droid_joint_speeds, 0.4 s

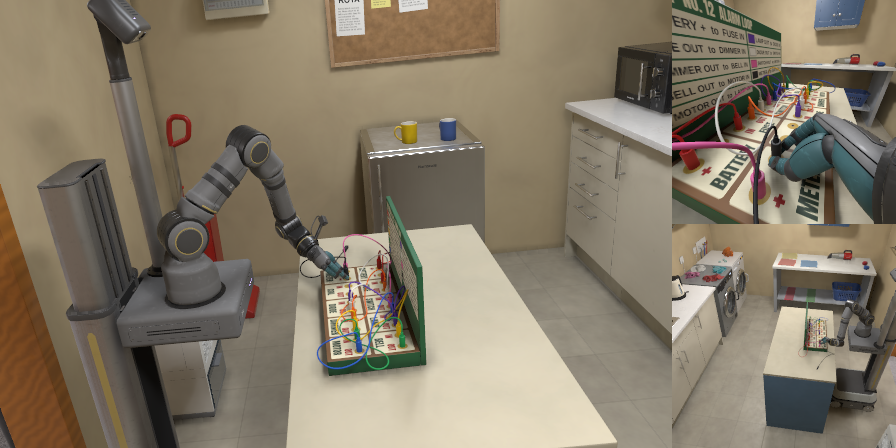R joints -29 42 20 119 97 -74 35, 429 139 50, 72 -4 -70, 2 -100 7, 0, tips 15 32 103, 14 52 107, 5 38 52. Torso joints 544. Base. Camera 448 -1255 756, -2 93 -37, 100 -2 -9

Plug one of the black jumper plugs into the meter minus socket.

[0.18, -0.19, 0.11, -0.02, 0.24, 0.13, -0.50, 0.94, 0.001, -0.020, 0.004, -0.002, 0.030, 0.006, 0.000, 0.000, 0.000, 0.001, 0.000, 0.000, 0.000]
